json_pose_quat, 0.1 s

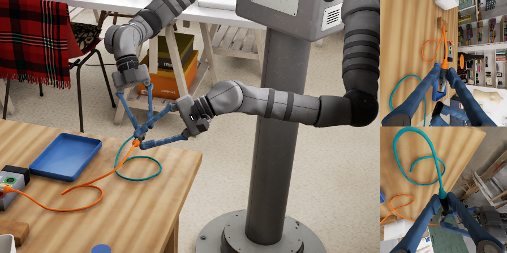R 615 -9 876, 23 65 -73, -81 54 23, 17. L 691 72 899, 78 -46 -42, 16 -49 85, 17. Camera 1504 1046 1689, -61 -60 -51, -72 70 4
{"right": {"position": [0.615, -0.009, 0.876], "rotation": [0.260, -0.401, 0.838, 0.262], "gripper": 0.017}, "left": {"position": [0.691, 0.072, 0.899], "rotation": [0.416, 0.792, 0.283, 0.344], "gripper": 0.017}}

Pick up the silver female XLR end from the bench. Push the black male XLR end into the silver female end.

{"right": {"position": [0.622, 0.002, 0.881], "rotation": [0.191, -0.319, 0.873, 0.316], "gripper": 0.000}, "left": {"position": [0.687, 0.070, 0.907], "rotation": [0.457, 0.725, 0.255, 0.448], "gripper": 0.000}}
